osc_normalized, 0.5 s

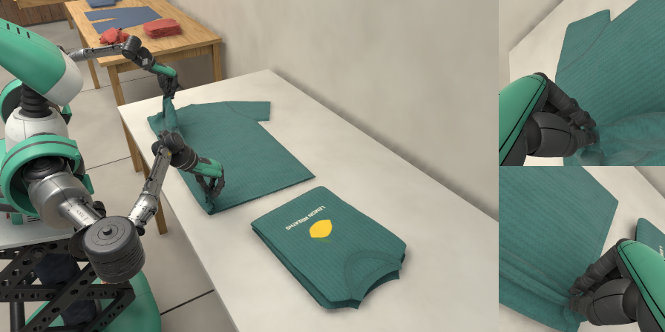R 460 -220 65, -2 0 -100, 100 -1 -2, 0, tips 14 40 125, 21 53 126, 3 51 125, -12 47 122, -28 49 109. L 517 267 149, -4 0 -100, -100 0 4, 0, tips 15 -40 126, 22 -53 126, 3 -50 125, -12 -47 122, -27 -49 110. Base. Camera 179 -1044 793, 36 71 -60, 88 -47 -4

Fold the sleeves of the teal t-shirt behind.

[0.054, -0.002, -0.026, 0.001, 0.298, -0.008, 1.00, 0.000, 0.000, 0.000, 0.000, 0.000, 0.000, 0.000, 0.000, 0.000, 0.000, 0.000, 0.000, 0.000, 0.000, 0.000, 0.160, 0.000, -0.123, 0.010, 0.309, 0.002, 1.00, 0.000, 0.000, 0.000, 0.000, 0.000, 0.000, 0.000, 0.000, 0.000, 0.000, 0.000, 0.000, 0.000, 0.000, 0.000, 0.000, 0.000, 0.000]
